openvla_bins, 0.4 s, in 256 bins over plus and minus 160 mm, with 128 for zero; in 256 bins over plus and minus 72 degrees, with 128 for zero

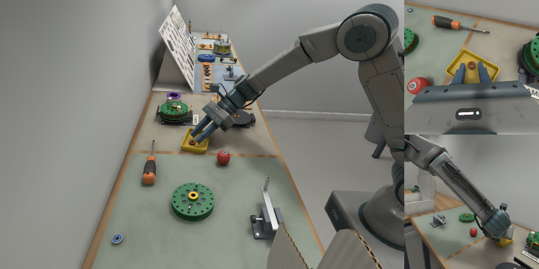R -17 6 825, -72 69 5, -44 -51 74, 29. Camera 1348, 6 -83 -55

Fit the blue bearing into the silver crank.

121 120 93 128 123 126 68
